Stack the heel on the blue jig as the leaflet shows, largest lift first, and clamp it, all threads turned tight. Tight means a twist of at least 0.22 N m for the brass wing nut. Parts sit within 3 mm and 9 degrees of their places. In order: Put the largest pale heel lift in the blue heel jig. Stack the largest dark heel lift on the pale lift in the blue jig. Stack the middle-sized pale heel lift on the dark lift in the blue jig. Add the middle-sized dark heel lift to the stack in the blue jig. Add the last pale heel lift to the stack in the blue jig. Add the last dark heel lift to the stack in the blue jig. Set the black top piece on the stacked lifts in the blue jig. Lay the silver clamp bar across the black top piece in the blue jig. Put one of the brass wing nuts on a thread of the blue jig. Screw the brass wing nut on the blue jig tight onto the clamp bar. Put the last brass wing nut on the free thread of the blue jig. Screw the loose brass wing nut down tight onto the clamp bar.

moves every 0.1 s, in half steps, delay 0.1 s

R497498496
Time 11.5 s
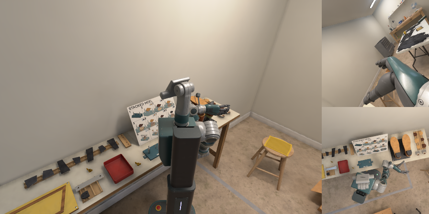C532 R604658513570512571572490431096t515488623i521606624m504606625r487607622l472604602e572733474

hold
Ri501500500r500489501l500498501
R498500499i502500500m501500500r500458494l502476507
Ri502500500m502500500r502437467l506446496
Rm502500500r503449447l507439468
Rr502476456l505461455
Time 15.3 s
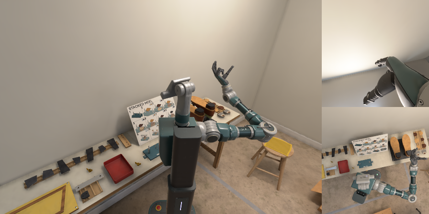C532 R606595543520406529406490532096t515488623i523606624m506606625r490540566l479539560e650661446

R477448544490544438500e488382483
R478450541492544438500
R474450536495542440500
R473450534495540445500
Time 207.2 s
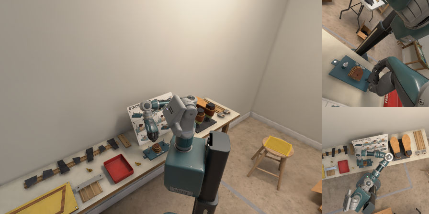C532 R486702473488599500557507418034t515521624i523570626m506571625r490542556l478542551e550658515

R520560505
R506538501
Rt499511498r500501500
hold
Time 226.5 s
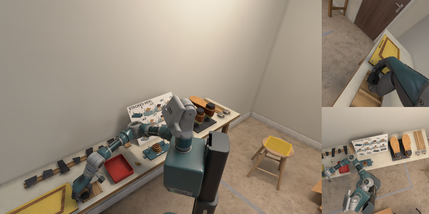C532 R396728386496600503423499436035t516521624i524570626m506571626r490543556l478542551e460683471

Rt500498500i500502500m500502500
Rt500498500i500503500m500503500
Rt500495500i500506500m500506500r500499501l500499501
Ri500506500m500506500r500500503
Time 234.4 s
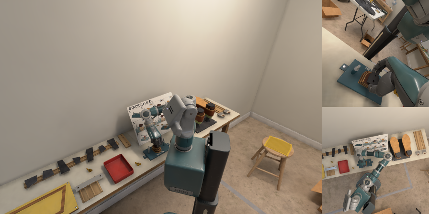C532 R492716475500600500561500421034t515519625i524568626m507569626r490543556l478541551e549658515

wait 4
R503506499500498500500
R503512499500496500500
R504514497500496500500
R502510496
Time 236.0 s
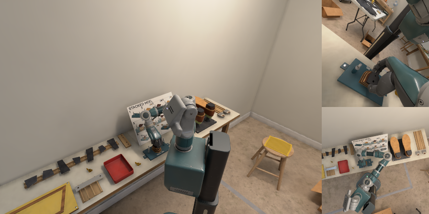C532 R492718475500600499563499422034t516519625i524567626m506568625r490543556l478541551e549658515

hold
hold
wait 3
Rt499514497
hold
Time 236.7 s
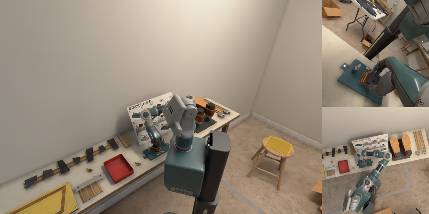C532 R492716475500600500563500422034t516519625i524567626m505568625r490543556l478541551e549658515

hold
R504502497
R504506497
R504508497
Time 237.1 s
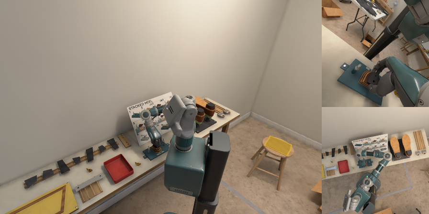C532 R492717475500600500563500422034t514519624i524567626m505569625r490543556l478541551e549658515

R502508496
R502506496
R501506498
hold
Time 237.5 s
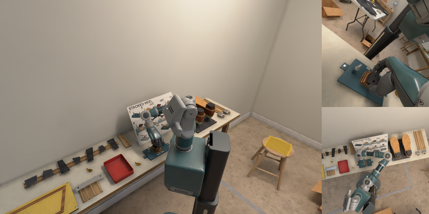C532 R492718475500600499563499422034t514519624i524567626m505568625r490543556l478541551e549658515

Rt502513498m501495500
hold
hold
R501500498
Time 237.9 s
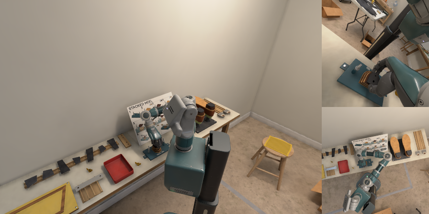C532 R492718475500600499563499422034t515519625i524567626m506568625r490543556l478541551e549658515

R501496498
R501492498
R501492498
hold
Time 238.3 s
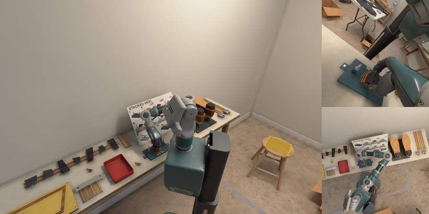C532 R492717475500600499563499422034t516519625i524567626m506569626r490543556l478541551e549658515

R501496498
hold
hold
hold
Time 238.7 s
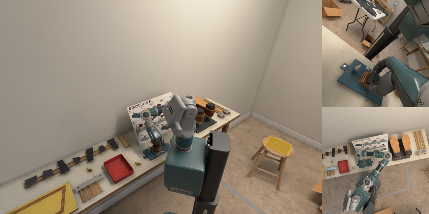C532 R492716475500600500563500422034t516519625i524567626m507569626r490543556l478541551e549658515

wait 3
R502504496500502500500
R501506494
R501508494
R502506496
R503506499
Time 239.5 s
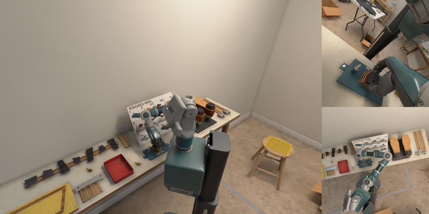C532 R492717475500600499562499421034t516519625i524567626m507569626r490543556l478541551e549658515

R501506498
R500506500
R500506500
hold
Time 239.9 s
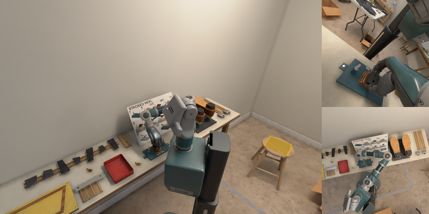C532 R492718474500600499562499421034t516519625i524567626m507568625r490543556l478541551e549658515

hold
R501500498
R501496498
R501492498
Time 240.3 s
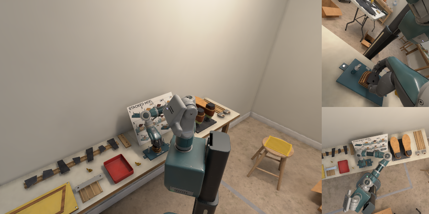C532 R492718474500600499562499421034t516519625i524567626m507568625r490543556l478541551e549658515

R501492498
R501492498
hold
hold
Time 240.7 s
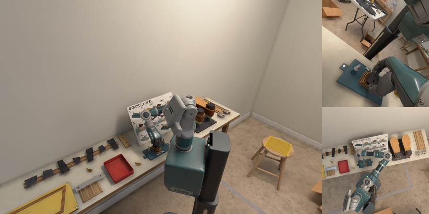C532 R492716475500600499562499421034t516519625i524567626m507569626r490543556l478541551e549658515

hold
Rt499513498i499494498m499494498
hold
hold
R503504499
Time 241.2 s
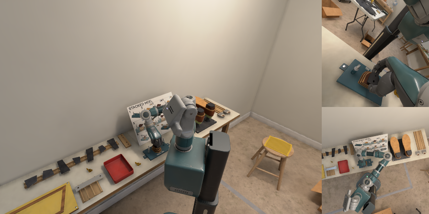C532 R492716475500600499562500421034t515519624i524567625m506569626r490543556l478541551e549658515

R502508501500498500500
R502510501
R502508501
R501506498t502513498
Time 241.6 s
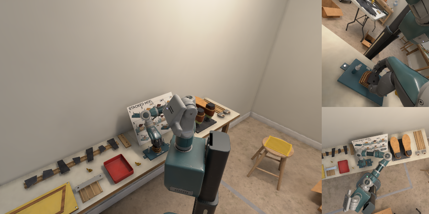C532 R492718475500600499563499422034t514519625i524567625m506569626r490543556l478541551e549658515

R501508498
hold
R500506500
hold
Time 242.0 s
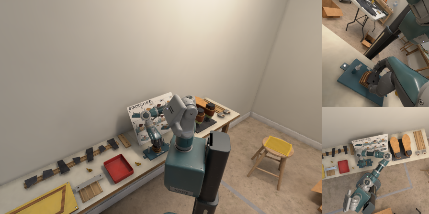C532 R492718475500600499563499422034t516519625i524567625m506568624r490543556l478541551e549658515

hold
R500500500
R500496500
R501492498
R502492496
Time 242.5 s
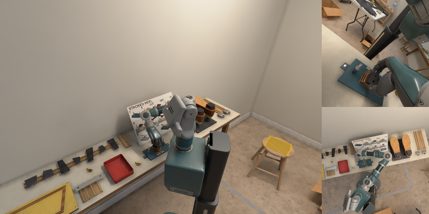C532 R492718475500600499563499422034t516519625i524567625m506568625r490543556l478541551e549658515

R502492496
hold
R501498498
hold
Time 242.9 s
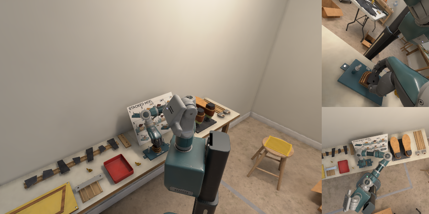C532 R492716475500600499563499422034t516519625i524567625m506568626r490543556l478541551e549658515

Rt499513498
hold
hold
hold
hold
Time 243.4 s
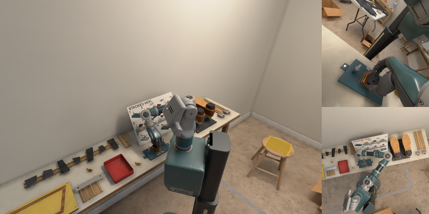C532 R492716475500600499563499422034t514519625i524567625m506569626r490543556l478541551e549658515

R502504496502502501500
R503506495502506501500
R504508495
R504506497t502513498
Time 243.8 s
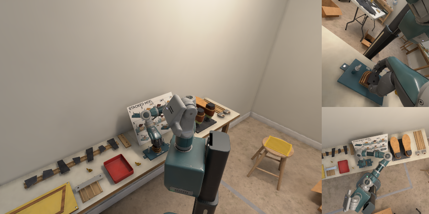C532 R492717475500600500561500421034t514519625i524567625m506569626r490543556l478541551e550658515

R501506498
R501504498
hold
hold
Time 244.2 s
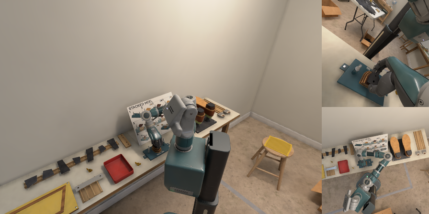C532 R493718475500600500561500420034t515519625i524567625m506568625r490543556l478541551e550658515

R500498500
R500492500
R501490498
R501490498
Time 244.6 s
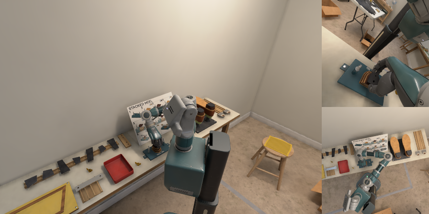C532 R493717475500600500561500420034t515519625i524567625m506569626r490543556l478541551e550658515

hold
hold
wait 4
R497502496
R495506496
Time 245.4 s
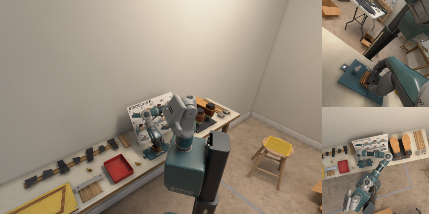C532 R492717475500600500561500420034t515519625i524567625m506569626r490543556l478541551e550658515

R497508496
R501506498
R501506498
hold
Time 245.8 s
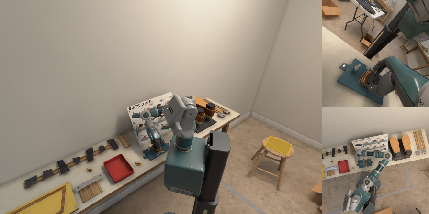C532 R492718475500600500561500420034t515519625i524567625m506568625r490543556l478541551e549658515

R500506500
hold
hold
R501500498
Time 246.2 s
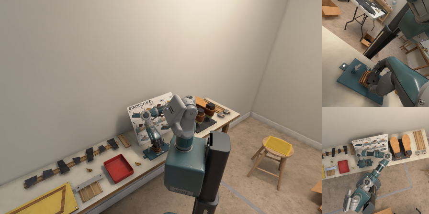C532 R492718475500600499561500421034t515519625i524567625m506568625r490543556l478541551e549658515

R501496498
R501492498
R501490498
hold
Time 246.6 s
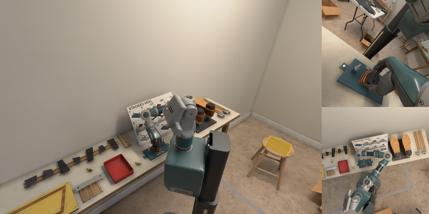C532 R492717475500600500561500420034t515519625i524567625m506569626r490543556l478541551e549658515

hold
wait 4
R503504499500498500500
R505508498500496500500
R504508497
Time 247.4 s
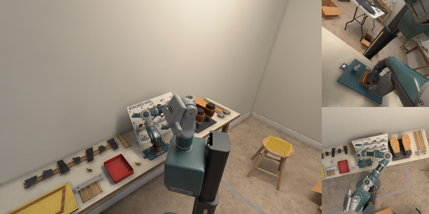C532 R492717475500600500561500421034t515519625i524567625m506569626r490543556l478541551e549658515

R502506496t499513498m501494498
R501506498
hold
R502506501
